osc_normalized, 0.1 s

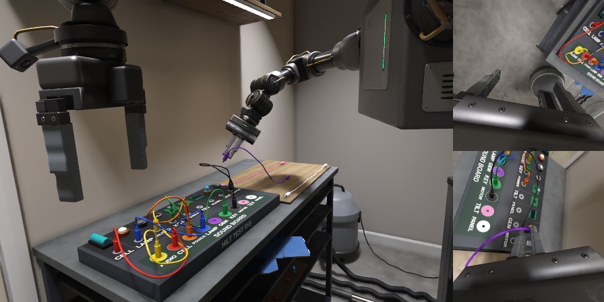R 518 -238 173, 45 47 -75, 84 5 54, 11. L 490 400 284, 0 0 -100, 0 -100 0, 110. Base. Camera 276 676 364, 26 -95 -19, -97 -25 -5

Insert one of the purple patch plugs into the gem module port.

[0.021, 0.028, -0.059, 0.070, 0.091, -0.163, 1.00, 0.000, 0.000, 0.000, 0.000, 0.000, 0.000, -1.00, 0.000, 0.000, 0.000]
